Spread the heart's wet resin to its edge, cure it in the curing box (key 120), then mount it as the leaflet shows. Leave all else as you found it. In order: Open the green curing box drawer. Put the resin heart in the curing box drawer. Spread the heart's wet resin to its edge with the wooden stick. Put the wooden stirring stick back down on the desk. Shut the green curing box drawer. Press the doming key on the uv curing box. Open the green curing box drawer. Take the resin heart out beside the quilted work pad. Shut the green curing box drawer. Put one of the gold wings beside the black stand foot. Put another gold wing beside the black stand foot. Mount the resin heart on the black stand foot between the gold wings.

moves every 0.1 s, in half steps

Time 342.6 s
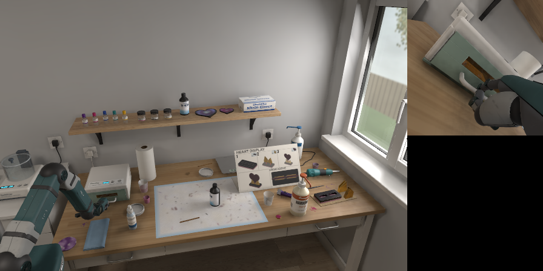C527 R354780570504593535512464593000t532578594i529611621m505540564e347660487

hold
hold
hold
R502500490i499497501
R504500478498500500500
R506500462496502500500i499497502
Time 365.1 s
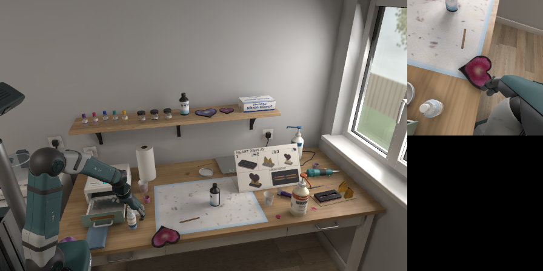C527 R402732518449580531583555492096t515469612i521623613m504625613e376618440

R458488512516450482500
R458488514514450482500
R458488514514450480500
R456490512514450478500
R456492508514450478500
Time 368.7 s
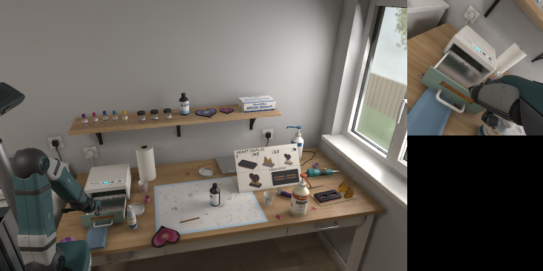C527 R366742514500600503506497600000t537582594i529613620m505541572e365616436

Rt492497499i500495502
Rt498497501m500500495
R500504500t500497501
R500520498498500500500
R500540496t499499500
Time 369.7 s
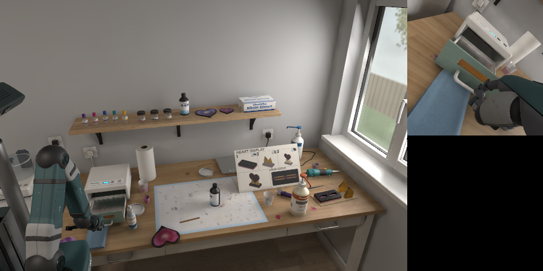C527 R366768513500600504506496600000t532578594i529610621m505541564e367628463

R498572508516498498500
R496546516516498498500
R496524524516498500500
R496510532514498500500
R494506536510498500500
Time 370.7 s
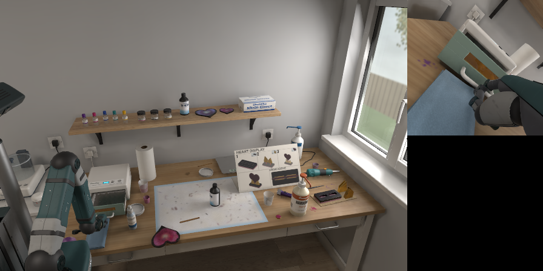C527 R362778535501597523502477597000t532578594i528608622m505541564e365645482

R486504582510496500500i501504499
R488502576510496500500
R488502570508498500500i501503499
R490502560506498500500
R490502552506498500500i501503498
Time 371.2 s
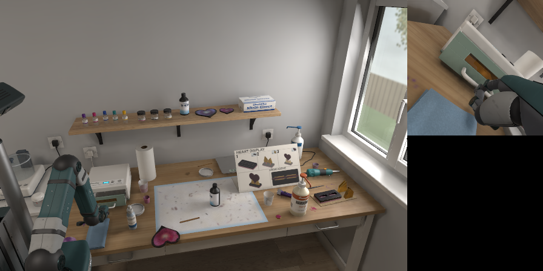C527 R359779553500596529499471596000t532578594i529610622m505541564e364651486

R492502542506498500500
R494500534i500502499
R496500526504500500500
R496500520504500500500i500501500
R498500512
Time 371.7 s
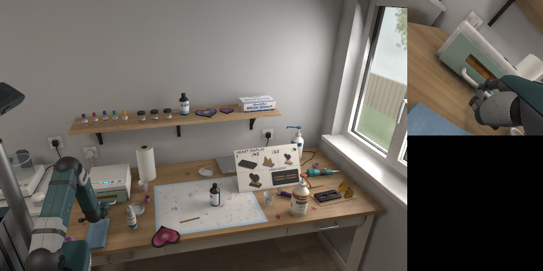C527 R358779561500595532499468595000t532578594i529611621m505541564e363654488

hold
Ri500501499
hold
Ri500501500
R498500502
R498500506
R498500508i500500499
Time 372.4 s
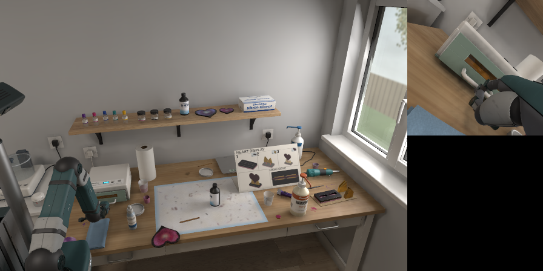C527 R358779562499595532499468595000t532578594i529610622m505541564e363655489

R498500508502500500500i500501499
R498500508i500501499
R498500508i500501500
R498500508
R500500508
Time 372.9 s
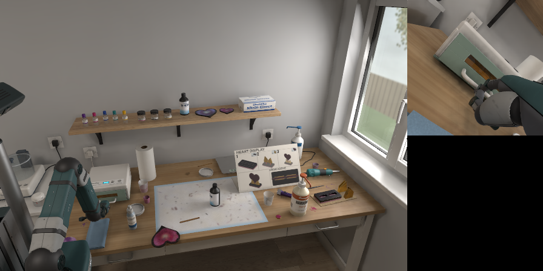C527 R357779564499594533498467594000t532578594i528609622m505541564e363656489

R500500506
Ri500502499
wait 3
R500500502
R500500504
R500500504
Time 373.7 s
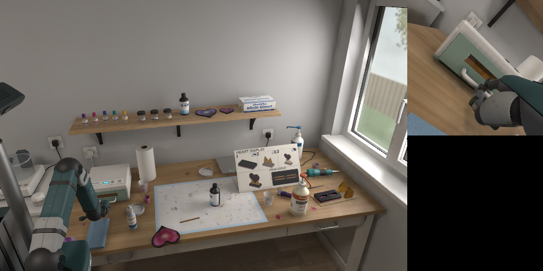C527 R357779565499595533498467595000t532578594i529610621m505541564e363656490

R498500504502500500500
R498498506
Ri501502500
R500500504
Ri502504499
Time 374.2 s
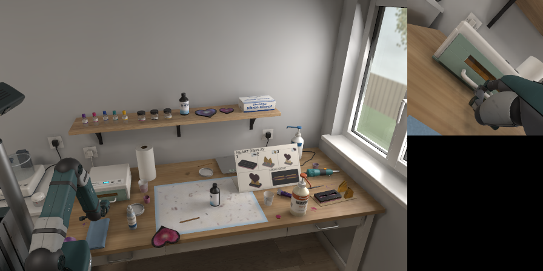C527 R357779565499594534498466594000t532578594i528608623m505541564e362657490

hold
hold
R502490488498500498500i501505498
R506478472496500498500
R512456464496502500500i501505498
R518438466496504502500i500499500
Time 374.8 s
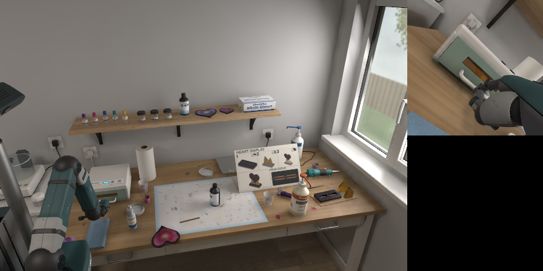C527 R358775561500595532498468595000t532578594i530613621m505541564e363651487

R534424476490510504500
R550422486482514506500i499497501
R566442498474520510500
R574468506468524512500
R578486512464528514500
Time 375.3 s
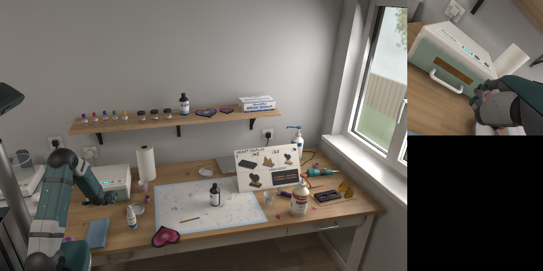C527 R371760558497599516514485598000t532578594i529610622m505541564e369637475

R578490514464528516500
R578492512466528514500
R580494512466528514500
R580496512466528514500
R580496512466530516500
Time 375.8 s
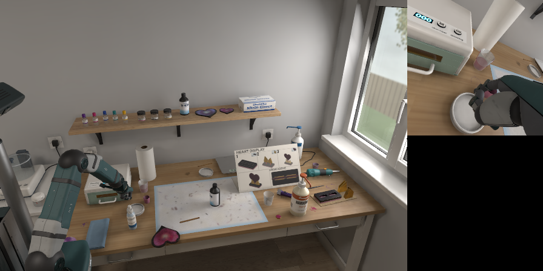C527 R390758560484598487538518591000t532578594i529610622m505541564e377641477

R576496510468528514500
R572498510470526514500
R558498508476520510500
R540500504484514508500
R520498500492508504500
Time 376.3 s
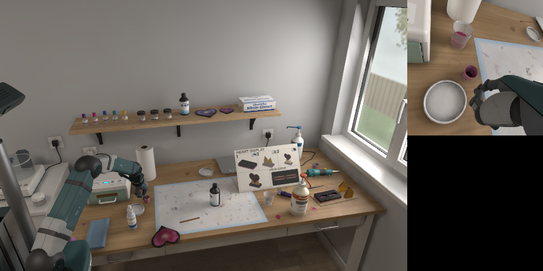C527 R405757562469590470552542574000t532578594i529610622m505541564e386651483

hold
R502500500
hold
R500502500
R502516500
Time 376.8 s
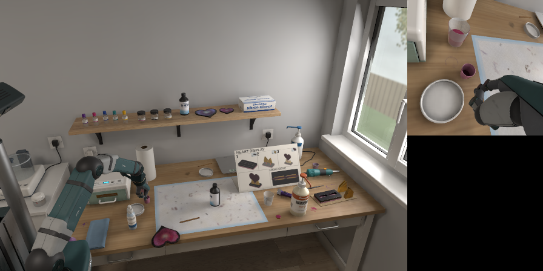C527 R405757562468590469553544573000t532578594i529610622m505541564e386652483

R504536500
R506552500
R506560498
R502554498
R494542498
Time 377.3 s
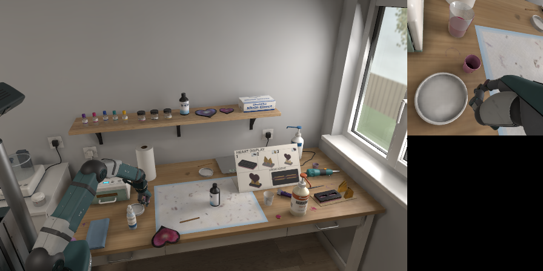C527 R407769562468590469553544573000t532578594i529610622m505541564e388658487

R482524496502498500500
R472508494500496500500
R466500492500494500500
R464500492500494500500
R464500492500494500500
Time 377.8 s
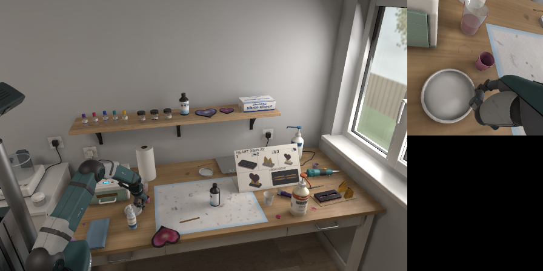C527 R400773561470590468550543575000t532578594i529610622m505541564e385658487

R466500492500494500500
R466500492500494500500
R470498494500494500500
R480498496
hold
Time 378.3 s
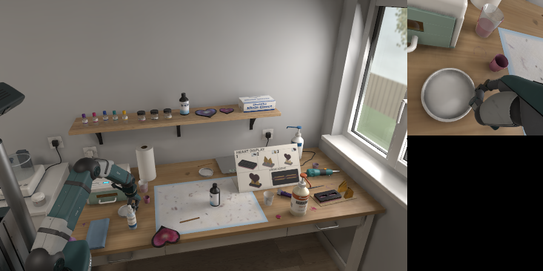C527 R392773559471590467547543577000t532578594i529610622m505541564e381655487

hold
hold
R508492502500502500500
R514480504
R512452502500502500500
R506428500500502500500
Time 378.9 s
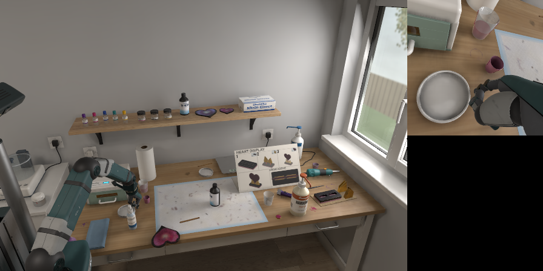C527 R394768559471590467547544577000t532578594i529610622m505541564e382653485

R504414500
R504416500
R504432500
R502452500
R500476500
